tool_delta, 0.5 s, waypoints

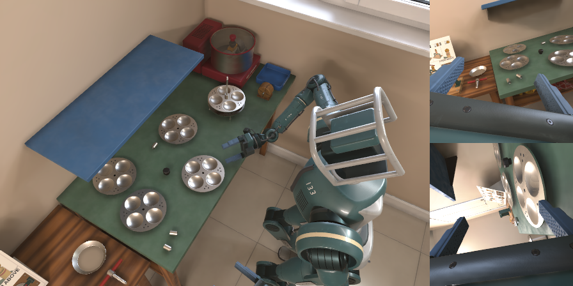R 48 1152 795, -92 16 -36, 15 99 5, 110. L 35 998 245, -77 7 64, 60 44 67, 110. Base. Camera 1242, 0 80 60, 100 0 0

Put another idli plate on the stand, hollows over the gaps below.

R493524511500497500500 B500500500
